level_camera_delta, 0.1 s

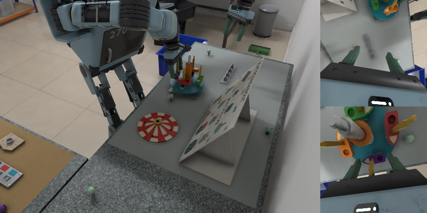R 83 667 1006, 18 98 -11, -47 -2 -88, 77. L 340 517 1090, -21 97 -13, -54 0 84, 77. Base. Camera 1549, 0 66 75, 100 0 0

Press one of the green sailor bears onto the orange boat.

R501497500500500500500 L500500500 B500500500
